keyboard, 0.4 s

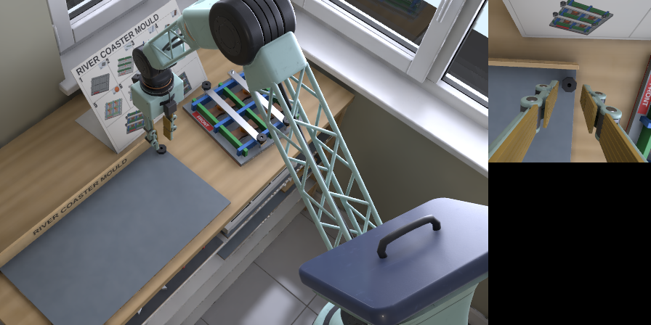R -121 1404 1018, 2 100 0, 71 -1 70, 41. Camera 2289, 8 83 56, 100 -9 0

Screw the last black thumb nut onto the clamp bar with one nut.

> a1 f12 s1 q1
